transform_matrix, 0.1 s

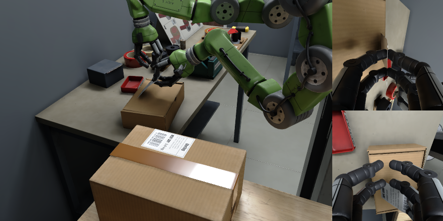R 562 -126 158, -15 1 -99, -99 5 15, 8, tips 19 -13 144, 18 10 144, -18 10 144, -18 -11 144. L 508 -25 152, 82 -4 -58, 58 -3 82, 0, tips 18 3 145, 18 -6 145, -18 -5 146, -18 4 146. Base. Camera 201 925 665, 24 -80 -55, -97 -25 -5
right matrix: -0.052 -0.987 -0.150 0.562 -0.999 0.052 0.009 -0.126 -0.001 0.150 -0.989 0.158; gripper: 0.008; thumb: 0.019 -0.013 0.144; index: 0.018 0.010 0.144; middle: -0.018 0.010 0.144; ring: -0.018 -0.011 0.144
left matrix: 0.047 0.576 0.816 0.508 0.999 -0.030 -0.036 -0.025 0.003 0.817 -0.576 0.152; gripper: 0.000; thumb: 0.018 0.003 0.145; index: 0.018 -0.006 0.145; middle: -0.018 -0.005 0.146; ring: -0.018 0.004 0.146
base: 0.000 0.000 0.000

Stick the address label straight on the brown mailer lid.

right matrix: -0.050 -0.987 -0.152 0.562 -0.999 0.049 0.010 -0.122 -0.002 0.152 -0.988 0.154; gripper: 0.004; thumb: 0.019 -0.015 0.145; index: 0.018 0.011 0.144; middle: -0.018 0.011 0.144; ring: -0.018 -0.012 0.144
left matrix: 0.049 0.574 0.817 0.498 0.999 -0.030 -0.038 -0.023 0.002 0.818 -0.575 0.134; thumb: 0.018 -0.027 0.124; index: 0.018 0.035 0.111; middle: -0.018 0.039 0.109; ring: -0.018 -0.040 0.109
